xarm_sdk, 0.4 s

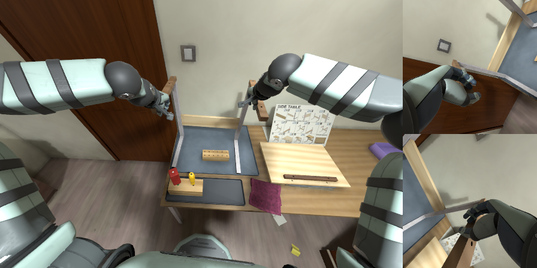R 627 -165 479, 17 -26 -95, 97 19 12, 18, tips 12 24 104, 20 55 106, 5 54 105, -8 34 55. L 545 206 481, 17 25 -95, -97 19 -12, 17, tips 13 -24 104, 20 -54 105, 5 -54 105, -8 -34 55. Base. Head 6 48. Camera 134 9 822, 67 6 -74, 10 -100 0
right.set_servo_cartesian([627.2, -164.5, 479.0, 172.5, 16.3, 98.8])
right.set_gripper_position(194)
right.move_thumb(11.9, 23.5, 104.3)
right.move_index(20.1, 54.7, 105.5)
right.move_middle(5.0, 54.3, 105.1)
right.move_ring(-8.5, 34.0, 55.3)
left.set_servo_cartesian([544.6, 206.2, 481.4, -172.6, 16.1, -98.9])
left.set_gripper_position(181)
left.move_thumb(12.5, -24.4, 104.2)
left.move_index(20.2, -54.5, 105.0)
left.move_middle(4.7, -53.8, 105.3)
left.move_ring(-8.3, -33.9, 55.4)
base.move(0.0, 0.0, 0.0)
head.move(5.5, 47.8)

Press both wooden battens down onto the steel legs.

right.set_servo_cartesian([627.4, -160.0, 478.9, 172.6, 16.3, 98.8])
right.move_thumb(11.9, 24.3, 104.3)
right.move_index(20.1, 54.9, 105.6)
right.move_middle(4.9, 55.1, 105.0)
right.move_ring(-8.5, 33.7, 56.0)
left.set_servo_cartesian([544.9, 194.4, 482.0, -172.6, 16.0, -99.0])
left.set_gripper_position(186)
left.move_thumb(12.6, -24.3, 104.2)
left.move_index(20.3, -54.7, 105.0)
left.move_middle(5.2, -54.6, 104.7)
left.move_ring(-8.2, -33.9, 55.5)
base.move(0.1, 0.0, 0.0)
